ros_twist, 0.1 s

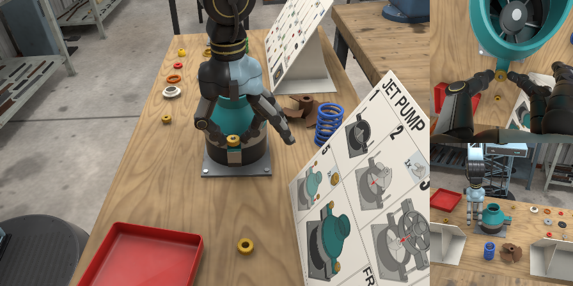R 829 -173 122, -1 0 -100, 100 -2 -1, 26, tips 0 -27 175, 30 107 169, 0 22 177, -30 106 171. Base. Camera 775 -712 536, 2 78 -62, 99 -10 -9

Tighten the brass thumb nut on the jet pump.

twist: {linear: {x: 0.004, y: 0.002, z: 0.003}, angular: {x: 0.01, y: 0.00, z: 1.38}}
gripper: {position: 0.024}
thumb: {thumb_x: 0.000, thumb_y: -0.011, thumb_z: 0.000}
index: {index_x: 0.000, index_y: 0.093, index_z: -0.066}
middle: {middle_x: 0.000, middle_y: 0.005, middle_z: 0.010}
ring: {ring_x: 0.000, ring_y: 0.095, ring_z: -0.071}
cmd_vel: {linear: {x: 0.000, y: 0.000}, angular: {z: 0.00}}
